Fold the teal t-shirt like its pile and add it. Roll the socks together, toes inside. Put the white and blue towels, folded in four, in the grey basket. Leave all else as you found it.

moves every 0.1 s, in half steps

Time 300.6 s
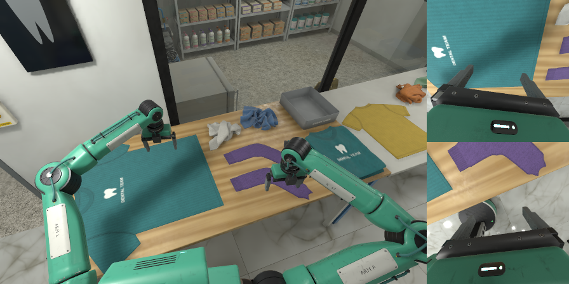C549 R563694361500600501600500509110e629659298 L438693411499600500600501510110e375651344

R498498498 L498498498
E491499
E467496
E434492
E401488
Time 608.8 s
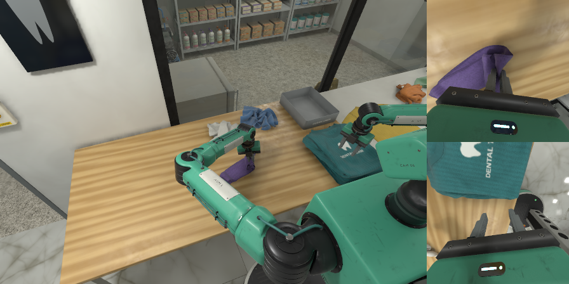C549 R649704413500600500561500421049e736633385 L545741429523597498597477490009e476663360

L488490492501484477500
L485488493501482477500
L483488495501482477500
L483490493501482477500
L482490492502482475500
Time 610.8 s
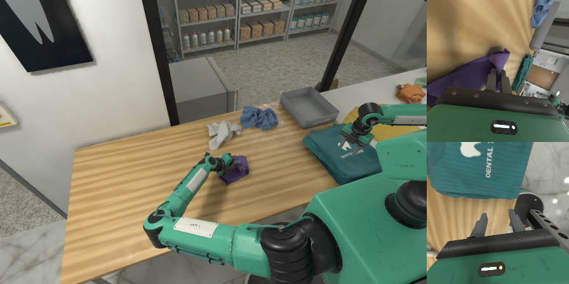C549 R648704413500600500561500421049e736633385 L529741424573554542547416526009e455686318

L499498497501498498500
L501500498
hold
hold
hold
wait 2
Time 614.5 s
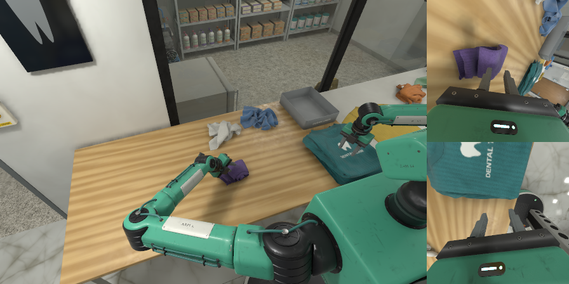C549 R648704413500600500561500421049e736633385 L519732413556572540559431542028e446666312

L501484498486508525503
L504486501484510524500
L506486506485510522504
L510490507486510523500
L512490510486510525503
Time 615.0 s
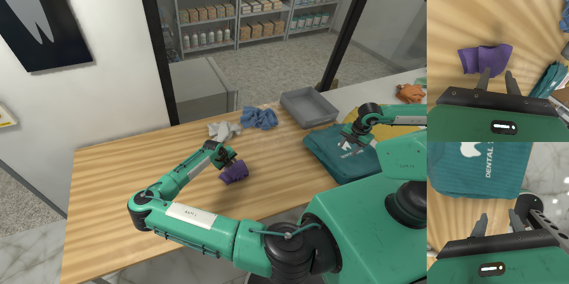C549 R648704413500600500561500421049e736633385 L520729414541588524576452544035e448660324

L513490511486510525500
L516494509486510525503
L518498510486508525500
L520498510486506525503e538476566
L520500510488504525500
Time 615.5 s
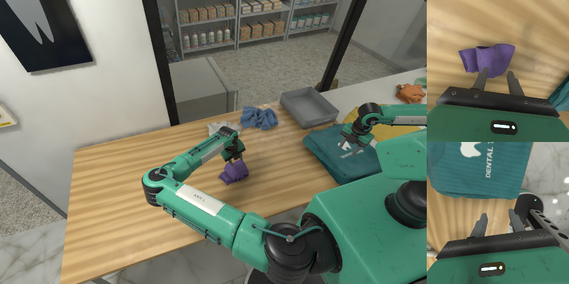C549 R648704413500600500561500421049e736633385 L524728418520598509588478543044e457655341

L525500512488502525503
L532504512488500525500
L534506513488500525500
L532504512488500524500
L529506509491500520503
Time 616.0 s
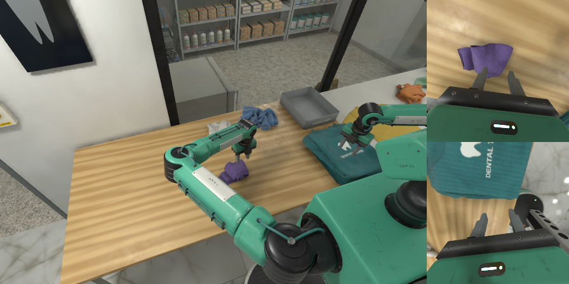C549 R649704413500600500561500421049e736633385 L532729422496600497590505543047e471651359

L521506507493500515500
L514502502495500509500
L506500500498500506500
hold
hold
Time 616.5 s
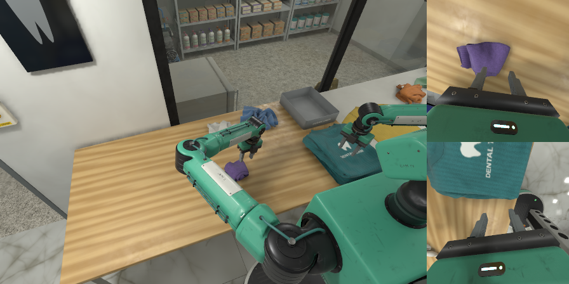C549 R649704413500600500561500421049e736633385 L536730423487599494589514543050e478651364

hold
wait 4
L492500493500498500500
L487502489500496500500
L480504483500494500500
L477506480499490502497
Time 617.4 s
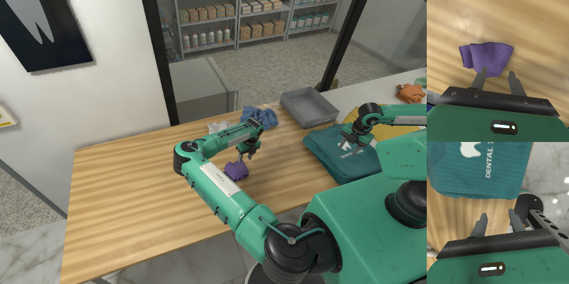C549 R649704413500600500561500421049e736633385 L533731422488599493588514545050e476651363

L474508477499488502500e487498489
L474512477497486501500
L476516482497486501500
L482520484499486502500
L487522488499490502500
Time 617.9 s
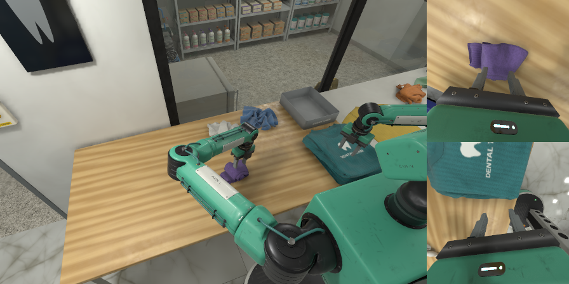C549 R649704413500600500561500421049e736633385 L527735417487599490581516556047e472652359

L492522491499494502497
L495522494500496500497
L497522497
L497520497
L499514497
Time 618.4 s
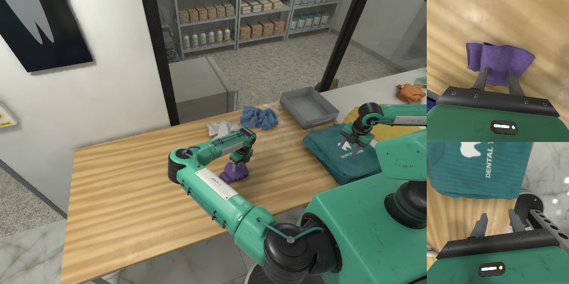C549 R649704413500600500561500421049e736633385 L526741416487599489579517559044e472656359

L501506498
hold
L499498497
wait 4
L499500497
L499504497
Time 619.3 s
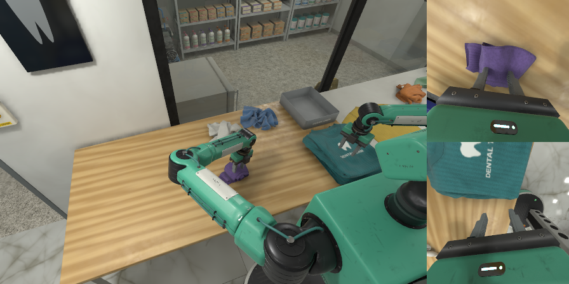C549 R649704413500600500561500421049e736633385 L526742416487599490579517559044e472657359

L499508497
L501508498
L501508498501500503500
L499508496
L499508496
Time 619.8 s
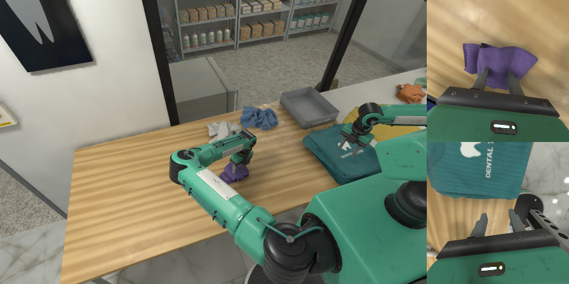C549 R649704413500600500561500421049e736633385 L526745416486598490579518559044e473658359

L499508497
hold
L501502498
hold
L499500497
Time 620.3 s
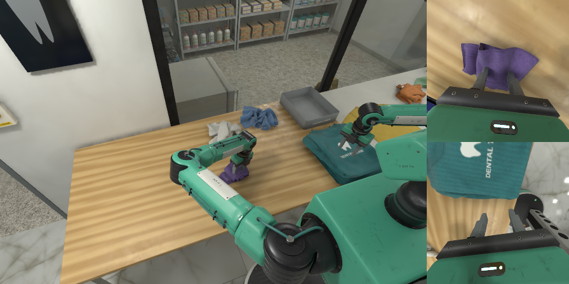C549 R649704413500600500561500421049e736633385 L526746416486598490579518559044e473659359

hold
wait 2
L497500497500500500496
L497500497500500500490
L495500494
L495500494500500500495
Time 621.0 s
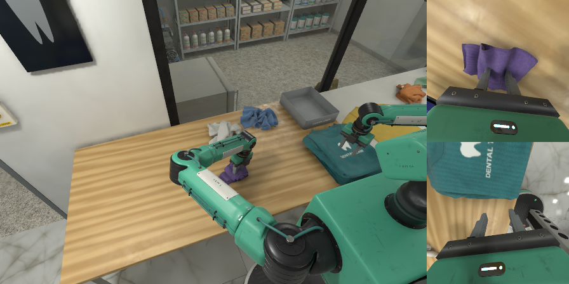C549 R649704413500600500561500421049e736633385 L526746415485598490579518559034e473659359

L495500494
L495500494500500500495
hold
L497500497501500498495
L495498496
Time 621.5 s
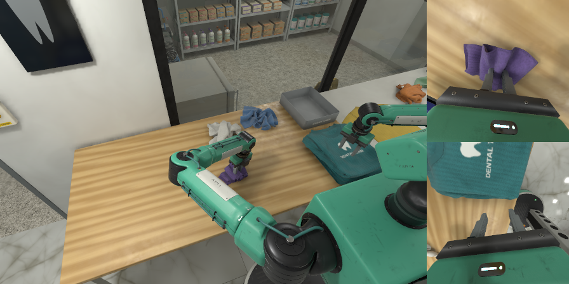C549 R649704413500600500561500421049e736633385 L525746415486598490579517559020e472659358

L495500494500500500494
L495500494
L495500494500500500495
L495500496
L495500496500500500495
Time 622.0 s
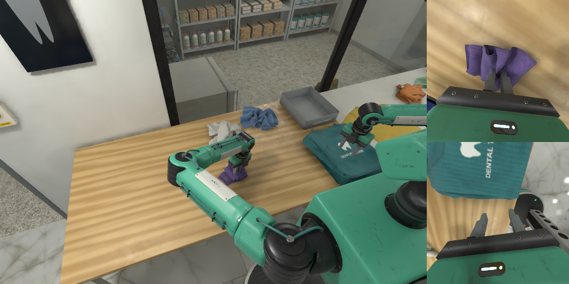C549 R649704413500600500561500421049e736633385 L524746414486598490579517559012e471659357

L495500496
L495500494500500500495
L495500494500500500495
L495500496500500500495e500494500
hold
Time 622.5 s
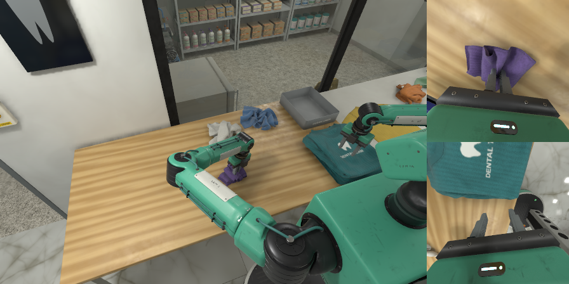C549 R649704413500600500561500421049e736633385 L523746413486598490579518559009e471658357

L499500497
hold
hold
hold
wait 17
L499496497503500497500
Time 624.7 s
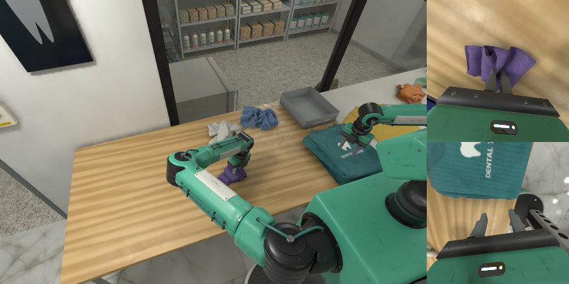C549 R649704413500600500561500421049e736633385 L523746413486598490579517559009e471658357

L502490501506500494500
L504484501507500490500
L506480502509500486500
L505480504512498483500
L507480504514498481500
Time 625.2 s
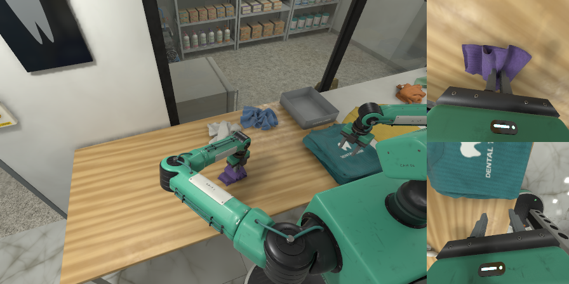C549 R649704413500600500561500421049e736633385 L525742415498600498580503560009e466657352

L507482504515500480500
L505484504515500480500
L505486504517500480500
L506488502517500480500
L504490501515500480500
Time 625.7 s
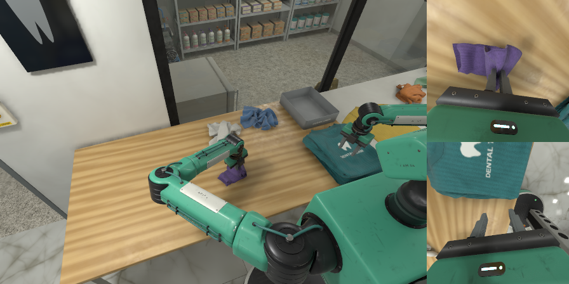C549 R649704413500600500561500421049e736633385 L526738416516598513578480559008e459659343

L504490501515500480500e481508469
L506490502515500480500e481506469
L506492502515500480500
L504494501515500480500
L501494503515500480500
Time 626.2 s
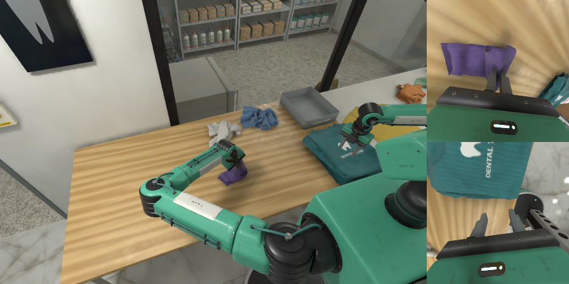C549 R648704413500600500561500421049e736633385 L528737417534590525572457554008e453662334

L500496500515500480500
L499498497517500480500
L497500495517500480500
L495500494515500480500
L494500494515500480500
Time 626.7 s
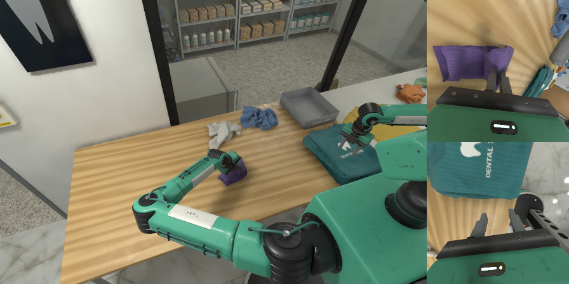C549 R648703413500600500561500421049e736633385 L527737416550578537563438547008e450667323

L492500491515500480500
L492502491515498480500
L492504491515498480500
L490506491517500480500
L491508489517500480500
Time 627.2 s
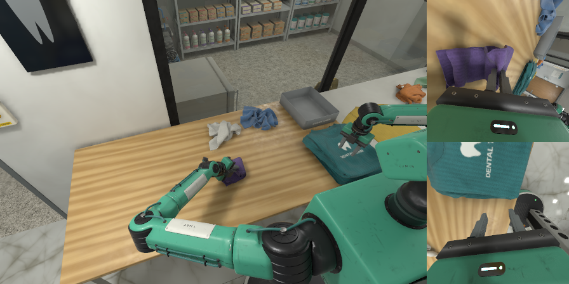C549 R648703413500600500561500421049e736633385 L525738414563561547549421537008e448674312

L489510488514500483500
L488508490511500485500
L492506491508500488500
L496504492507500492500e504518487
L499502496
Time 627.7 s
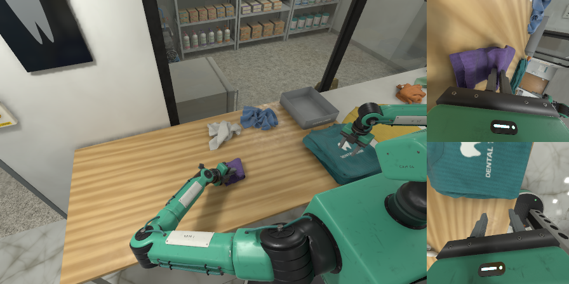C549 R648704412500600500561500421049e736633385 L523740412569550552540414531008e449682304

hold
L501498498
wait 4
L503498499
hold
hold
hold
